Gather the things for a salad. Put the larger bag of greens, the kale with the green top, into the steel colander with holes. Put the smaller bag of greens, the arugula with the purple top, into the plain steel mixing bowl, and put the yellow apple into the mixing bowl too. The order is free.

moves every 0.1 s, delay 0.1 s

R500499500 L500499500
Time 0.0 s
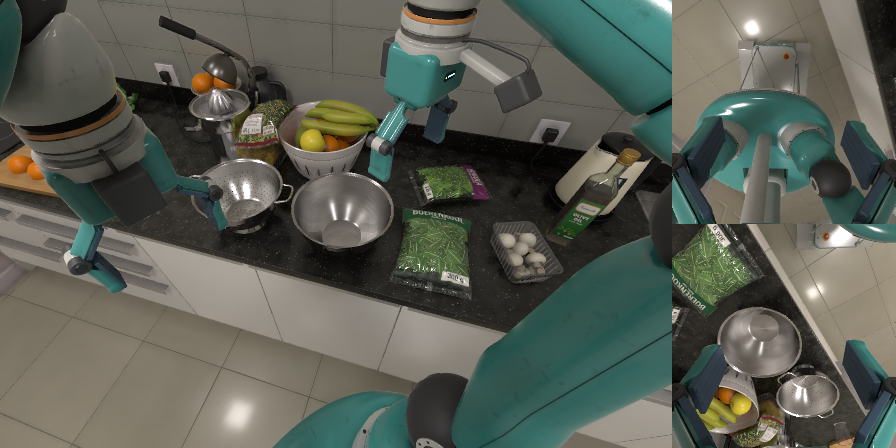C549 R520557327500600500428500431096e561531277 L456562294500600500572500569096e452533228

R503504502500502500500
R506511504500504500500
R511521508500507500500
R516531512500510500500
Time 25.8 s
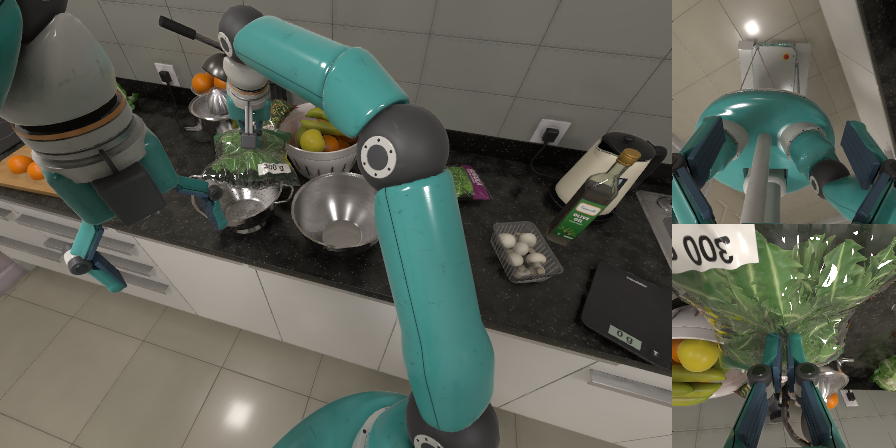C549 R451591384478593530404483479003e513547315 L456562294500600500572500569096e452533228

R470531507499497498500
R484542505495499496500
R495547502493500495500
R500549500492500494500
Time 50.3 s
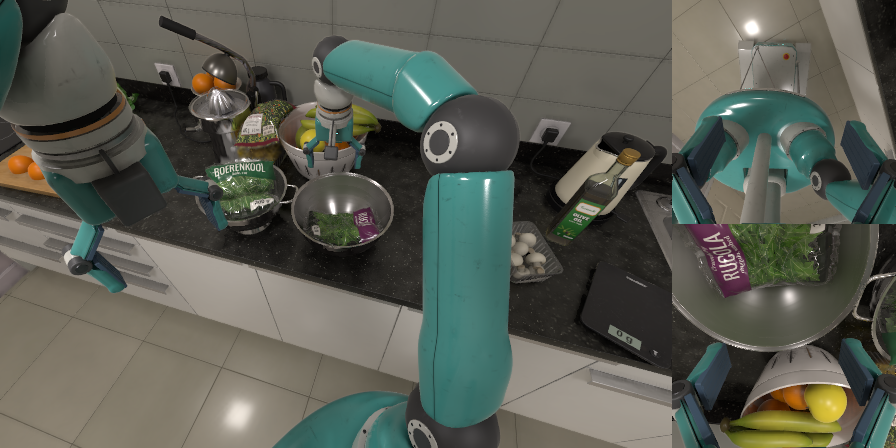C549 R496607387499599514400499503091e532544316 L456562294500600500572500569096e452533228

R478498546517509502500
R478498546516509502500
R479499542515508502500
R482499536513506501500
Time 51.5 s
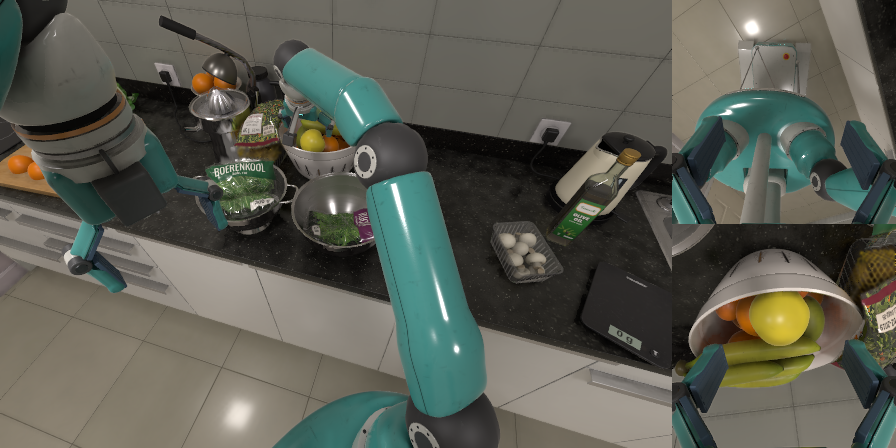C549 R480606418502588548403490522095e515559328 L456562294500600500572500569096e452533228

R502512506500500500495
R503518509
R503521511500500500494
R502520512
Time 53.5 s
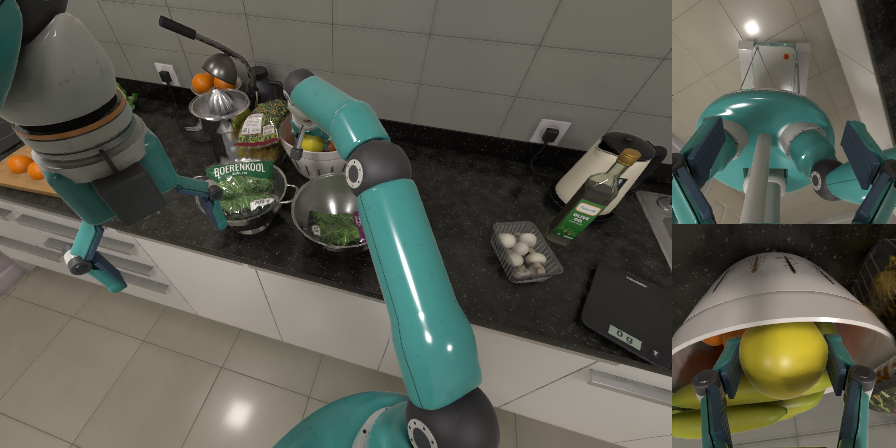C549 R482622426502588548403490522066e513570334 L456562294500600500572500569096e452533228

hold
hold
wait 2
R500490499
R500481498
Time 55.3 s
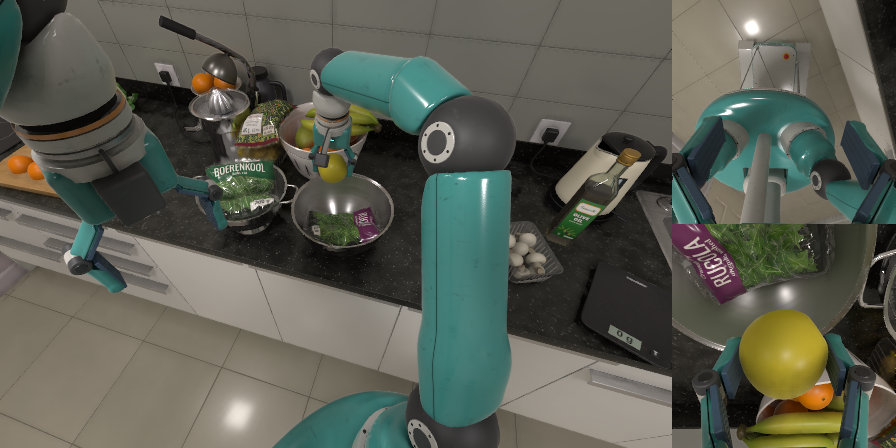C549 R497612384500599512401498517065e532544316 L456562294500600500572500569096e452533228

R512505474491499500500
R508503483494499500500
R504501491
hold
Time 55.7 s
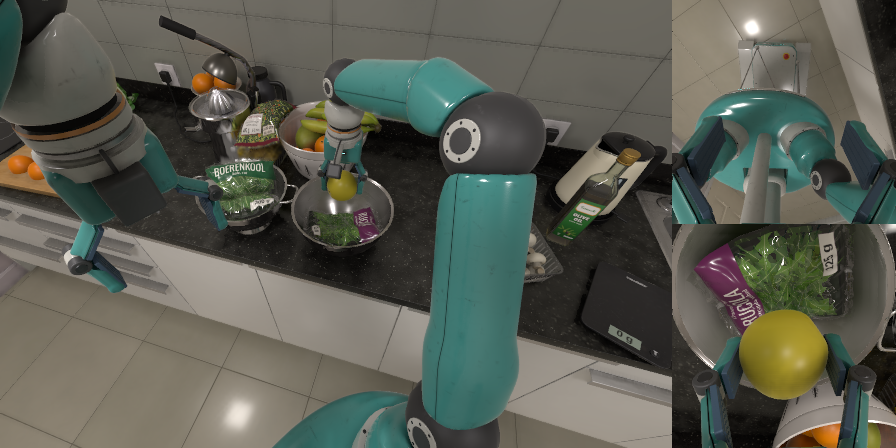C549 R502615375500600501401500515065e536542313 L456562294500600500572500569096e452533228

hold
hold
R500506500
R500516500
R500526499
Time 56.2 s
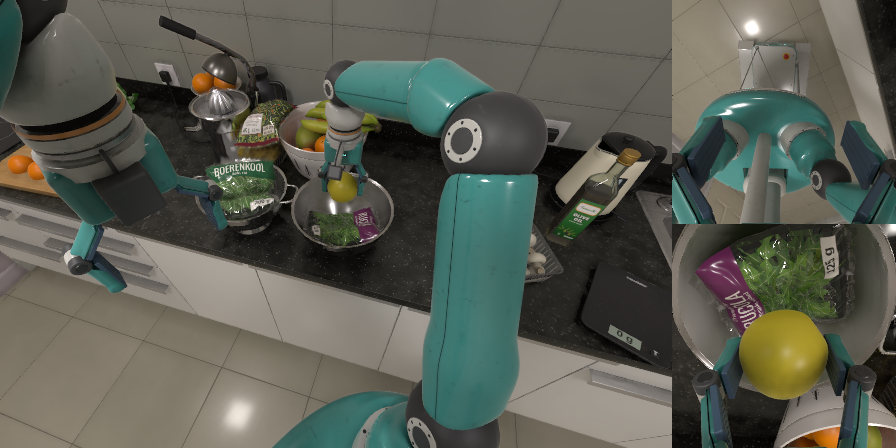C549 R502617374500600500401500515065e536542314 L456562294500600500572500569096e452533228

R500532499
R500532499
R501528499
R500523499
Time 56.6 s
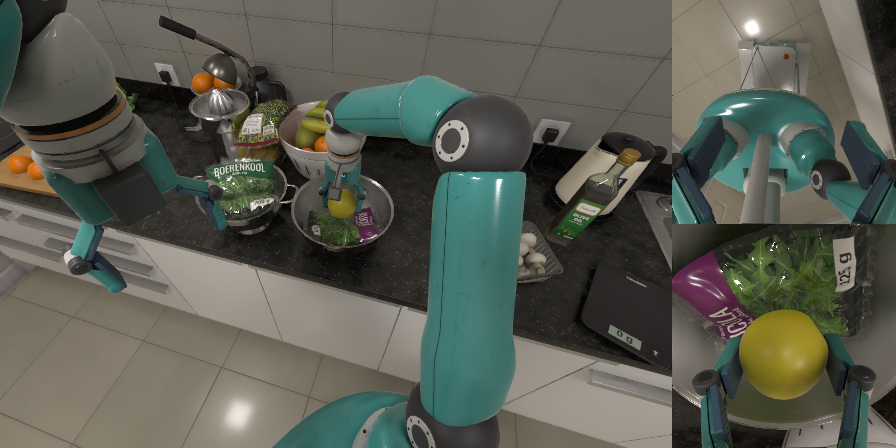C549 R502630374500600500401500515065e536544316 L456562294500600500572500569096e452533228

R500518500500500500500
R501515500
R501513499
R500507499
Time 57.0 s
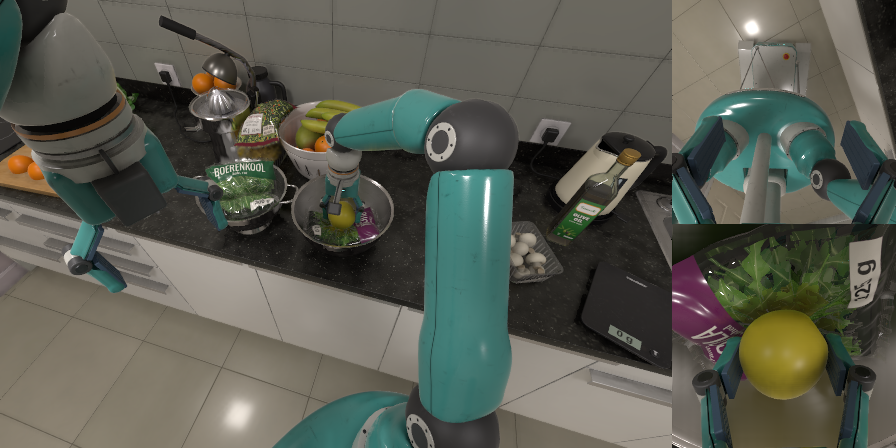C549 R502639374500600500401500515065e535547320 L456562294500600500572500569096e452533228

hold
hold
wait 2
R500500500500500500520
hold
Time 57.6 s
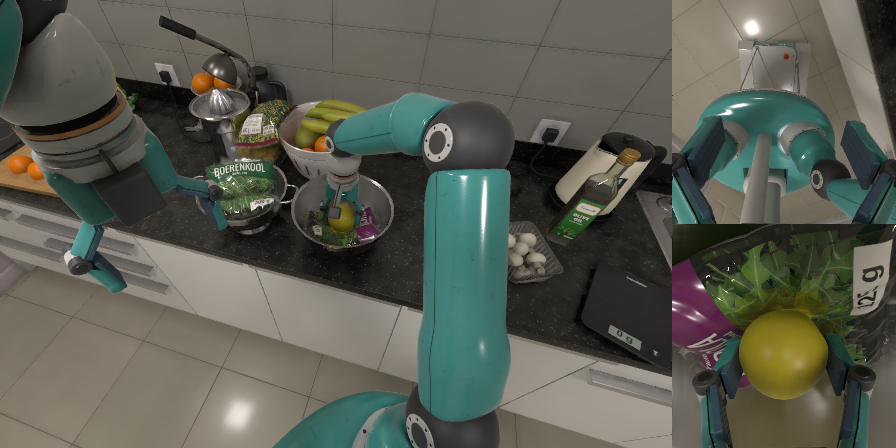C549 R501641374500600500401500515065e534548320 L456562294500600500572500569096e452533228

hold
hold
hold
hold
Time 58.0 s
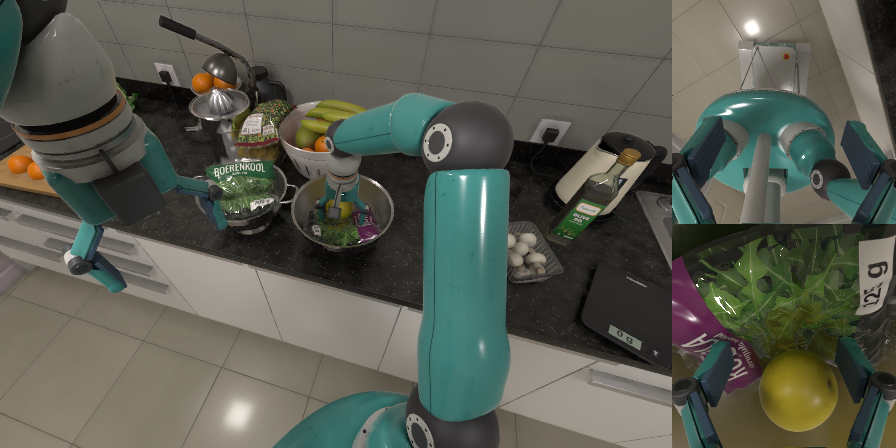C549 R501642374500600500401500515086e534548320 L456562294500600500572500569096e452533228

R501495500
R501487500
R500479499
R500473499
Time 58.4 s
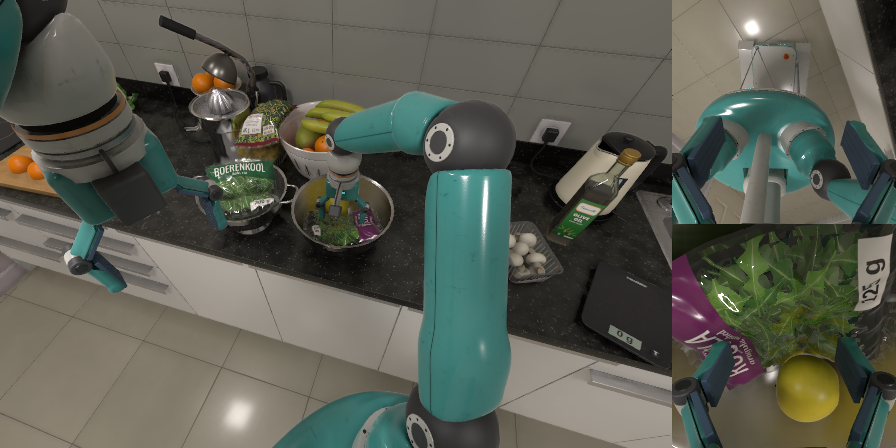C549 R502639374500600500401500515086e535547319 L456562294500600500572500569096e452533228

R500467500500500500506
R500460500
R500454496500500500510
R499452487
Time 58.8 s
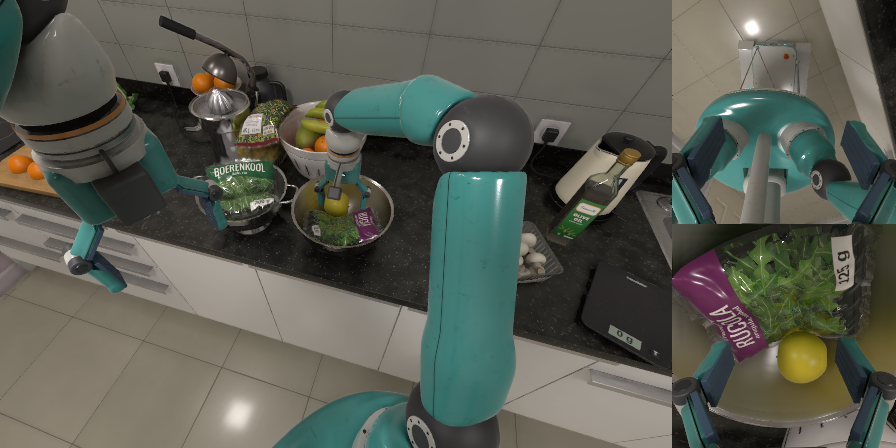C549 R501625374500600500401500515086e536543315 L456562294500600500572500569096e452533228

R497456479
R496466473
R496476472
R497484478
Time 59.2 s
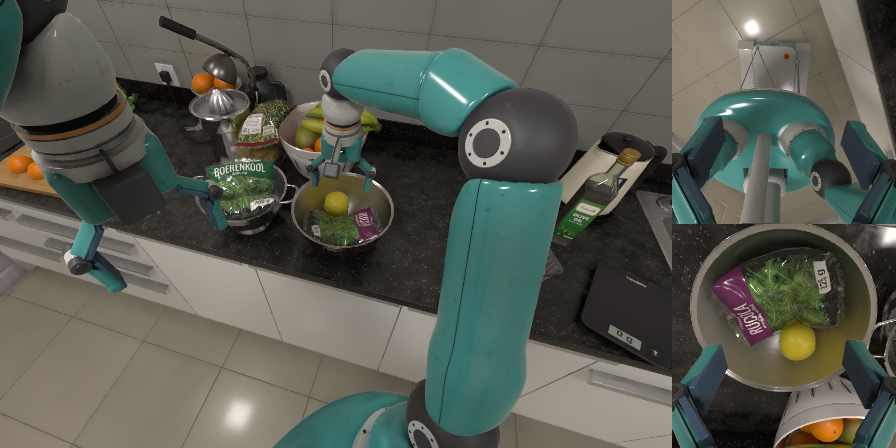C549 R500607366500600501401500515096e539537306 L456562294500600500572500569096e452533228

R499490486
hold
R500499499
hold
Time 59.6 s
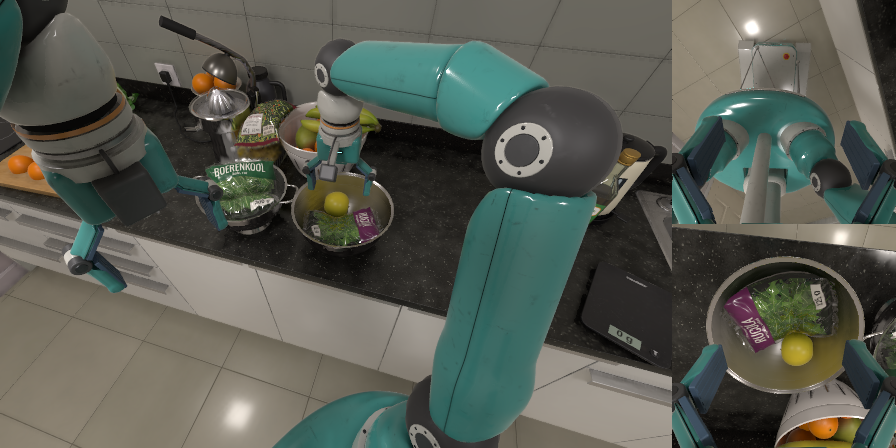C549 R499602359500600501401500515096e541535301 L456562294500600500572500569096e452533228

hold
hold
hold
hold
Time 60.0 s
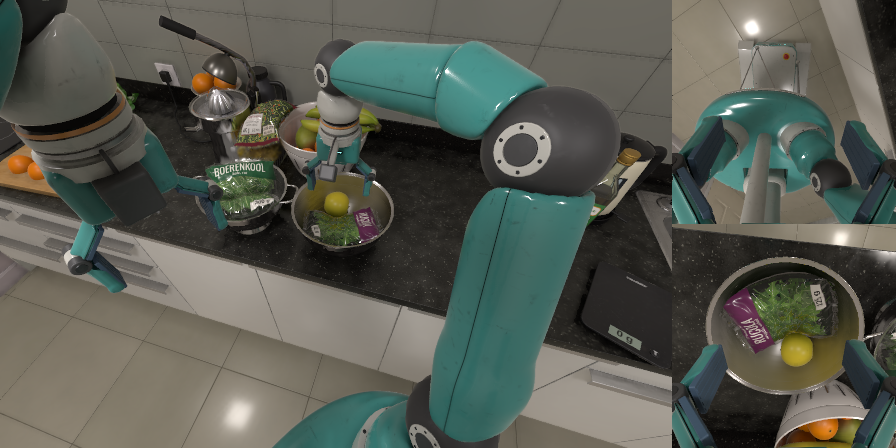C549 R499603359500600500401500515096e541535301 L456562294500600500572500569096e452533228

hold
hold
hold
hold
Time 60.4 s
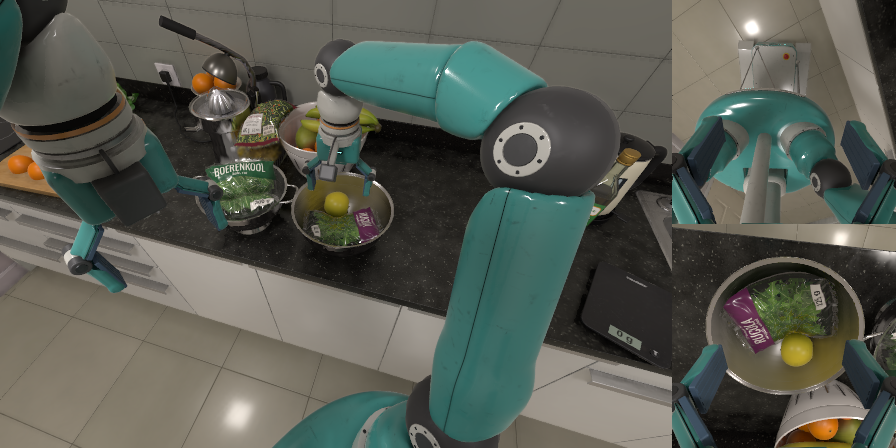C549 R499603359500600500401500515096e541535301 L456562294500600500572500569096e452533228

done
